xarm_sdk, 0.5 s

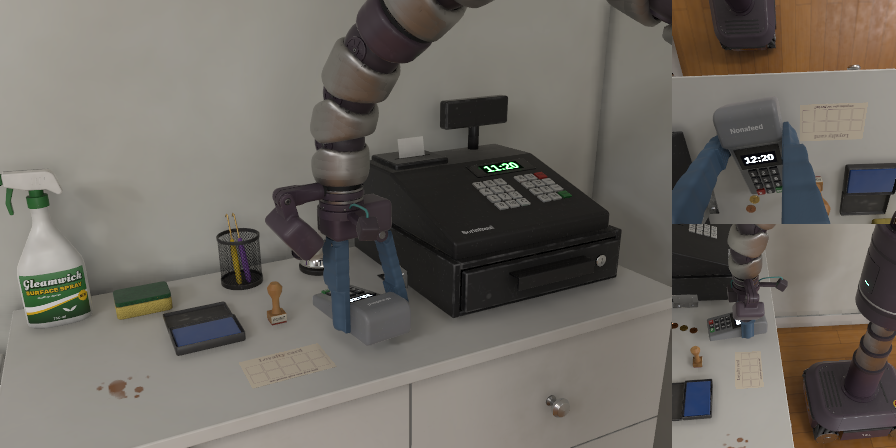R 578 255 51, 1 0 -100, -13 99 0, 86. Camera -186 579 480, 88 -36 -32, -39 -92 -4
arm.set_servo_cartesian([578.0, 255.3, 50.6, 179.8, 0.4, -172.5])
arm.set_gripper_position(630)

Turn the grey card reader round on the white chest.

arm.set_servo_cartesian([572.3, 245.8, 51.6, 180.2, 0.5, -160.1])
arm.set_gripper_position(559)
